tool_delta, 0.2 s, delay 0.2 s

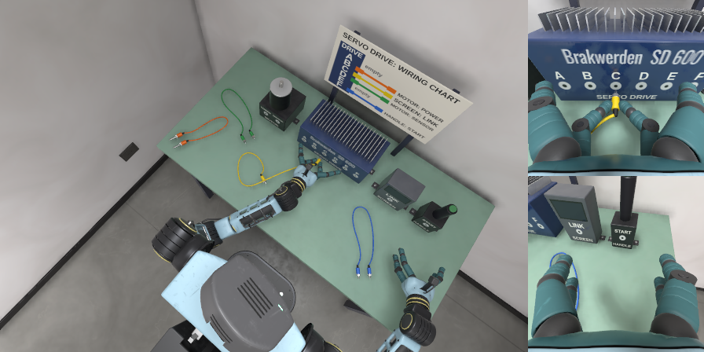R 487 1043 46, 37 53 76, 90 0 -44, 112, tips 19 -66 131, 19 66 131, -19 66 131, -19 -66 131. L 202 1116 426, 59 31 74, 78 0 -62, 112, tips 19 86 120, 19 -86 120, -19 -12 133, -19 11 133. Base. Camera 1187, 0 95 31, 100 0 0

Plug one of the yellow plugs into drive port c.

R500500500500500500500t500500500i500500500m500500500r500500500 L504499510501500500500t500500500i500500500m500516493r500484493 B500500500
